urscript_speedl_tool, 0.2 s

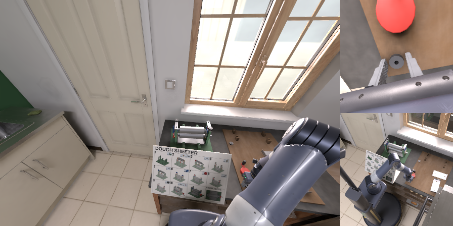R 472 772 275, -1 100 0, 100 1 -7, 40. Base. Camera 798, 0 61 79, 100 0 0

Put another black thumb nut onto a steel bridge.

speedl(in_tool([-0.003, -0.003, 0.002, -0.04, 0.00, -0.01]), a=5)
rq_move(213)
set_base([0.000, 0.000, 0.00])
